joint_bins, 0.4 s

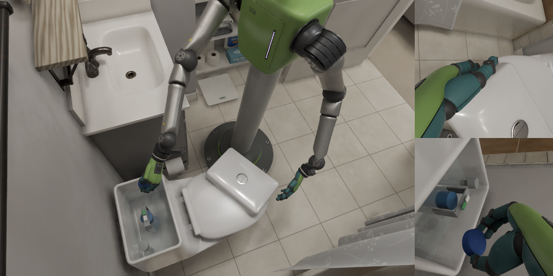R joints 59 -9 -86 31 14 -25 4, 738 83 329, 63 -32 -71, 45 89 -1, 35, tips 15 20 124, 24 72 126, 6 68 126, -10 43 56, -22 42 51. L joints -36 9 30 76 102 -35 6, 213 415 144, 67 -63 -39, -35 -73 58, 17, tips 69 -87 86, 30 -116 117, 6 -123 124, -19 -117 118, -43 -99 102. Camera 759 494 1364, -31 -36 -88, -79 61 3

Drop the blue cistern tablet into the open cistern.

128 128 128 128 128 128 128 109 128 122 128 128 133 128 128 132 128 128 128 128 128 128 128 128 128 128 128 128 128 128 46 128 128 128 128 128 128 128 128 128 128 128 128 128 128 128
